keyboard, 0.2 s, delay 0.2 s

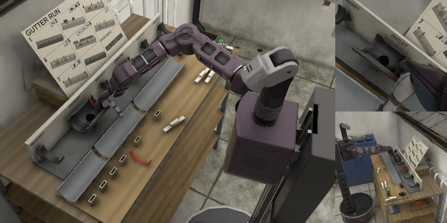R -209 1043 898, 12 97 -21, -86 20 47, 81, tips 13 -18 100, 18 96 100, 4 97 100, -10 97 98, -24 95 81. Base. Camera 1116, 1 75 66, 100 -2 0

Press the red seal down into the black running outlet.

> a4 r25 i2 l1 middle -1 0 0
